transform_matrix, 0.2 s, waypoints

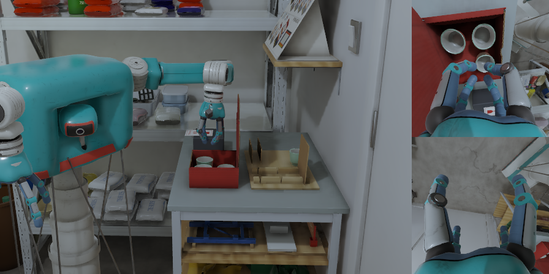R 408 -436 173, 0 0 -100, 0 100 0, 126, tips 0 -73 123, 72 0 123, 0 72 123, -72 0 123. L 384 269 127, -5 -7 -100, -30 -95 8, 22, tips 0 18 123, 18 0 123, 0 -18 123, -18 0 123. Base. Camera 1211 -907 608, -55 77 -31, 81 58 0
right matrix: -1.000 0.000 -0.002 0.408 0.000 1.000 0.000 -0.436 0.002 0.000 -1.000 0.173; gripper: 0.126; thumb: 0.000 -0.073 0.123; index: 0.072 0.000 0.123; middle: 0.000 0.072 0.123; ring: -0.072 0.000 0.123
left matrix: 0.954 -0.297 -0.048 0.384 -0.300 -0.951 -0.072 0.269 -0.025 0.083 -0.996 0.127; gripper: 0.022; thumb: 0.000 0.018 0.123; index: 0.018 0.000 0.123; middle: 0.000 -0.018 0.123; ring: -0.018 0.000 0.123
base: 0.000 0.000 0.000

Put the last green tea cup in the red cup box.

right matrix: -1.000 0.000 -0.001 0.408 0.000 1.000 0.000 -0.436 0.001 0.000 -1.000 0.173
left matrix: 0.896 -0.443 -0.008 0.363 -0.443 -0.895 -0.046 0.313 0.014 0.045 -0.999 0.165; gripper: 0.023; thumb: 0.000 0.018 0.124; index: 0.019 0.000 0.124
